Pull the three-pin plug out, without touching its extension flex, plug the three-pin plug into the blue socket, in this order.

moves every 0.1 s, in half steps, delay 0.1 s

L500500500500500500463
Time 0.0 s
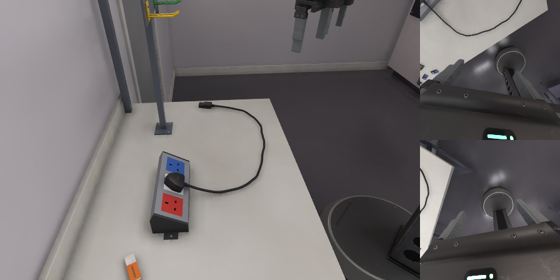C538 R604580511500600500566500575110e657496542 L554560415500600500566500575110e587481361

L489508494501498503500
L472522484501492504500
L449538470502486507500
L427554459503480511500
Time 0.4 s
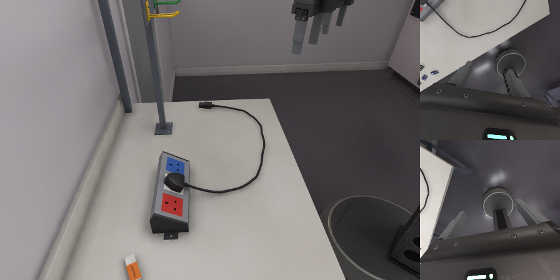C538 R604580511500600500566500575110e657496542 L549563412497600501562501578073e585484359

L415562452506478515500
L413564450505476516500
L415562450503476516500
L417562451503476516500
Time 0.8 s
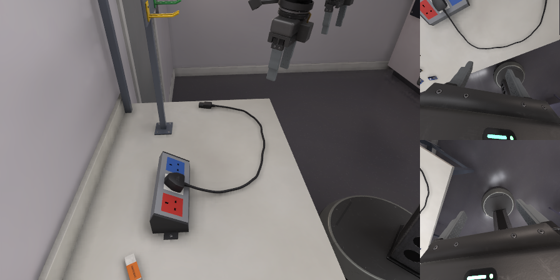C538 R604580511500600500566500575110e657496542 L532576403488599503549504587073e579495353

L413564450503474516500
L414562448505474516500
L414562448504474518500
L416562449504474518500
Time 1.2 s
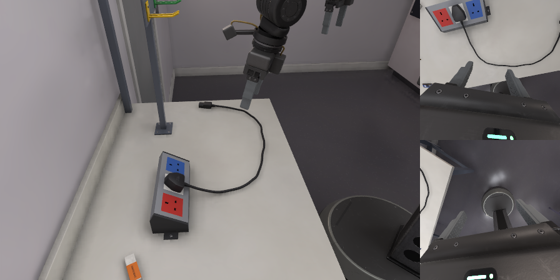C538 R604580511500600500566500575110e657496542 L515589393477597503532505594073e573506349

L415564446504474518500
L415562446504474518500
L417562447506474521500
L415562446505474523500
